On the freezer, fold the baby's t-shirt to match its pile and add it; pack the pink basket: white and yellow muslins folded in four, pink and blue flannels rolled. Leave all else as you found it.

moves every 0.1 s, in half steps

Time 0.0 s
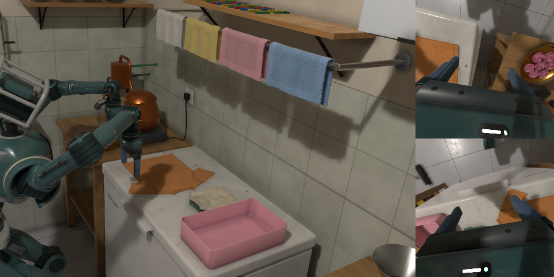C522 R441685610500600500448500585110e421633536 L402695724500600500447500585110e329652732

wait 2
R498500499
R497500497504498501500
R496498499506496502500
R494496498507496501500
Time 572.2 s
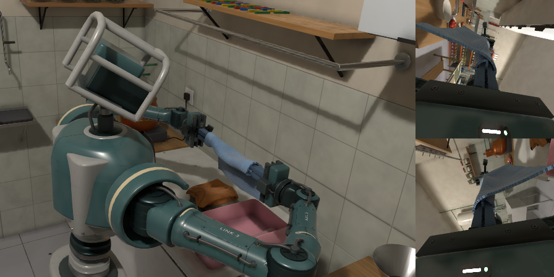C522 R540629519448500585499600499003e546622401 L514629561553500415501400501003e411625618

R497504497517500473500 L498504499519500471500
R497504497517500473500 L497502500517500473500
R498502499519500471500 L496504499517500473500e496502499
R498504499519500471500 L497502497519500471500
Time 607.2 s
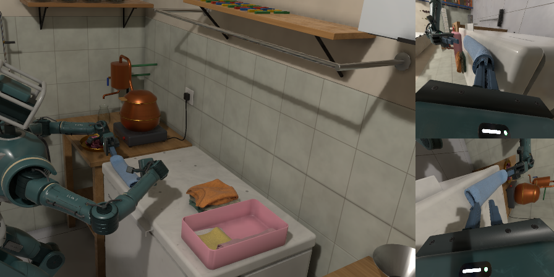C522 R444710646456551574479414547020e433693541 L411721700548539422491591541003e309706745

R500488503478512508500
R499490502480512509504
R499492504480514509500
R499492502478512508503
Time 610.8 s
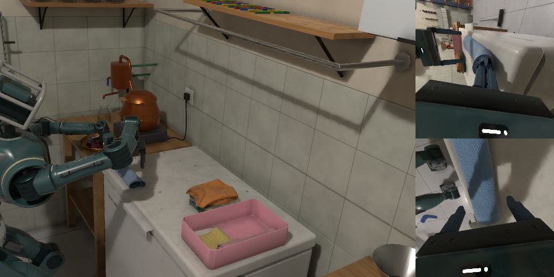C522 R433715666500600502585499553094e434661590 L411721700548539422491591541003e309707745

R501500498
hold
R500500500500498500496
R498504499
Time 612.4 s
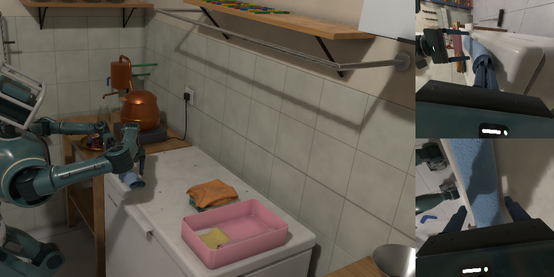C522 R434722663499600502585500553086e436665588 L411721700548539422491591541003e309707745

R500510500
R500510500
R501512498
R501512498
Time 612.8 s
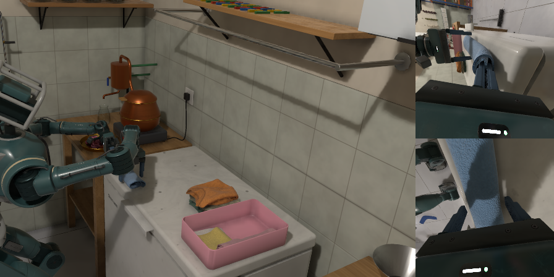C522 R434725663499600502585500553086e436666588 L411721700548539422491591541003e309707745

R500510500
R500508500
hold
R500500500
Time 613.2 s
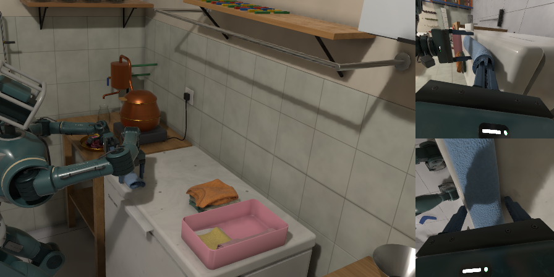C522 R434727663499600502585500553086e436667588 L411721700548539422491591541003e309707745

hold
R500500500501498498497
R500500500501498498496
R500500500500500500497
hold
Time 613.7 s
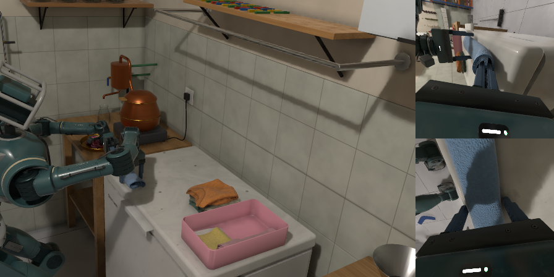C522 R434726663499600502584500553080e436667588 L411721700548539422491591541003e309707745

R500500500500500500497
hold
R500500500498500499497
hold
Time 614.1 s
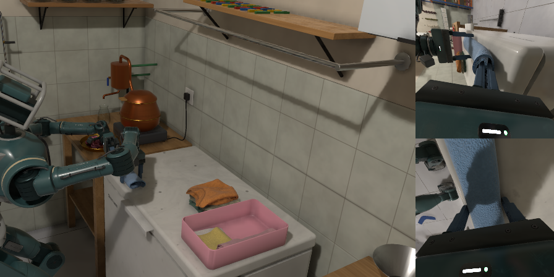C522 R434726663500600502585500553074e436667588 L411721700548539422491591541003e309707745

R500500500500500500497
hold
R500500500500500500497
hold
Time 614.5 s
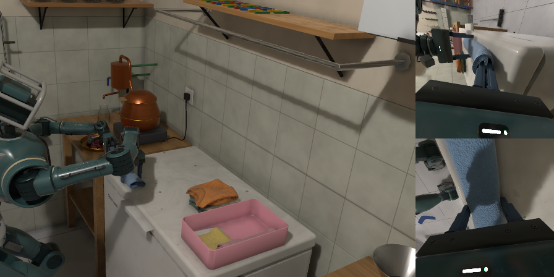C522 R434726663500600502585500553068e436667588 L411721700548539422491591541003e309707745

R500500500500500500497
hold
R500500500500500500497
hold
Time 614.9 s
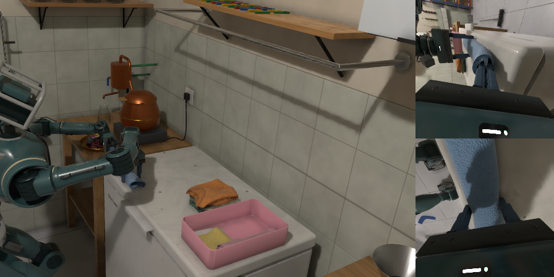C522 R434726663500600502585500553062e436667588 L411721700548539422491591541003e309707745

R500500500500500500497
hold
R500500500500500500497
hold
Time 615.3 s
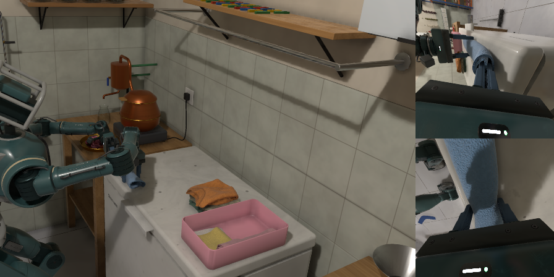C522 R434726663500600502585500553056e436667588 L411721700548539422491591541003e309707745

R500500500500500500497
hold
R500500500500500500497
hold
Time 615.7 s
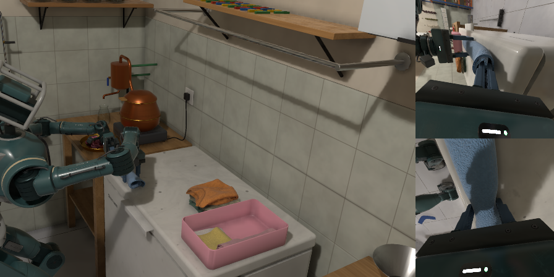C522 R434726663500600501585500553050e436667588 L411721700548539422491591541003e309707745

R500500500500500500497
hold
R500500500500500500497
hold
